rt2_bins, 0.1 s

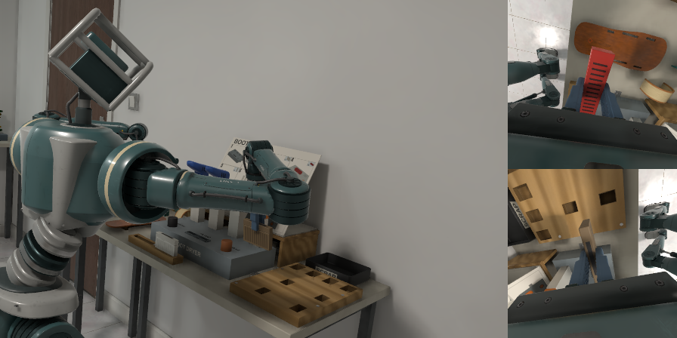R 416 -268 183, 14 -1 -99, -99 7 -14, 13. L 419 301 157, -1 0 -100, 100 -7 -1, 27. Base. Camera -580 -1017 538, 77 61 -16, 63 -77 11

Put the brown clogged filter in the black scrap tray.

0 140 114 124 127 118 128 255 128 128 128 128 128 128 255 128 128 128
